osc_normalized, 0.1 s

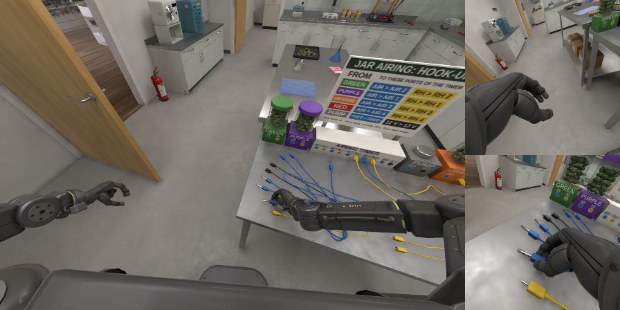R 411 -151 18, 5 37 -93, 99 -14 0, 8, tips 13 29 104, 18 50 105, 6 50 105, -9 36 47, -18 35 43. L 332 399 141, 3 -38 -93, -100 -9 0, 21, tips 12 -23 105, 20 -56 105, 5 -57 105, -8 -34 55, -18 -33 50. Base. Head 4 50. Camera 129 6 650, 64 4 -77, 7 -100 0

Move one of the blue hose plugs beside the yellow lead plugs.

[0.000, 0.000, 0.000, 0.000, 0.000, 0.000, 1.00, -0.006, -0.031, 0.019, 0.000, 0.019, 0.012, -0.002, 0.016, 0.008, 0.000, 0.000, 0.000, 0.000, 0.000, 0.000, 0.000, 0.000, 0.000, 0.000, 0.000, 0.000, 0.48, 0.000, 0.000, 0.000, 0.000, 0.000, 0.000, 0.000, 0.000, 0.000, 0.000, 0.000, 0.000, 0.000, 0.000, 0.000, 0.000, 0.000, 0.000, 0.000, 0.000]
